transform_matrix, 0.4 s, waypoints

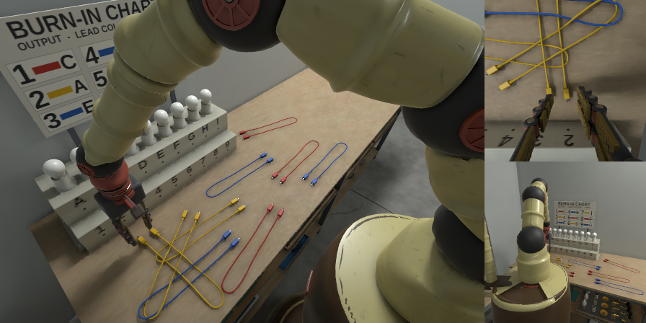R 671 83 76, 0 0 -100, 26 96 0, 44. Base. Camera 279 290 688, 28 -66 -70, -91 -41 2
matrix: -0.964 0.265 0.003 0.671 0.265 0.964 0.003 0.083 -0.002 0.004 -1.000 0.076; gripper: 0.044
base: 0.000 0.000 0.000

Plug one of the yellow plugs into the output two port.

matrix: -0.981 0.192 0.007 0.671 0.192 0.981 0.005 0.086 -0.006 0.007 -1.000 0.027; gripper: 0.022
